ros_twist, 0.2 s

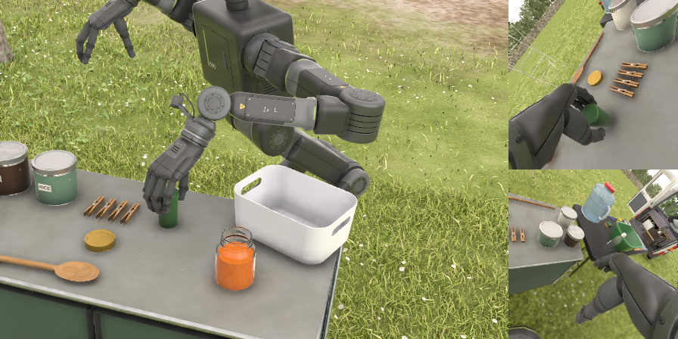R 435 41 238, 0 0 -100, 100 0 0, 96, tips 15 -12 123, 21 106 124, 4 106 125, -13 107 122, -28 104 102. L 452 439 58, 0 0 -100, -98 -22 0, 48, tips 15 -14 124, 21 -76 125, 4 -78 125, -12 -79 122, -27 -78 109. Camera 863 1426 732, -46 -74 -49, -86 50 6

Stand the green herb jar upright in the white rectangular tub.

right_twist: {linear: {x: 0.000, y: 0.000, z: 0.000}, angular: {x: 0.00, y: 0.00, z: 0.00}}
right_gripper: {position: 0.096}
right_thumb: {thumb_x: 0.000, thumb_y: 0.000, thumb_z: 0.000}
right_index: {index_x: 0.000, index_y: 0.000, index_z: 0.000}
right_middle: {middle_x: 0.000, middle_y: 0.000, middle_z: 0.000}
right_ring: {ring_x: 0.000, ring_y: 0.000, ring_z: 0.000}
right_little: {little_x: 0.000, little_y: 0.000, little_z: 0.000}
left_twist: {linear: {x: 0.000, y: 0.000, z: 0.000}, angular: {x: 0.00, y: 0.00, z: 0.00}}
left_gripper: {position: 0.040}
left_thumb: {thumb_x: 0.000, thumb_y: -0.012, thumb_z: 0.000}
left_index: {index_x: 0.000, index_y: 0.013, index_z: 0.000}
left_middle: {middle_x: 0.000, middle_y: 0.016, middle_z: 0.000}
left_ring: {ring_x: 0.000, ring_y: 0.015, ring_z: 0.000}
left_little: {little_x: 0.000, little_y: 0.016, little_z: 0.000}
